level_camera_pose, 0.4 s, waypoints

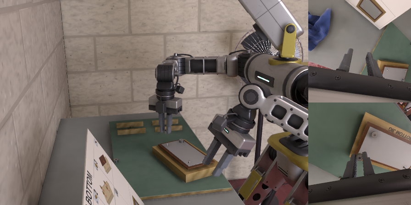R 34 477 1160, 0 100 0, 88 0 -48, 15. L 140 420 775, -42 90 8, -44 -28 86, 33. Base. Camera 585, 0 31 95, 100 2 0
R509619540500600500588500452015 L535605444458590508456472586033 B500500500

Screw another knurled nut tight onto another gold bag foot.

R510624535500600500591500458000
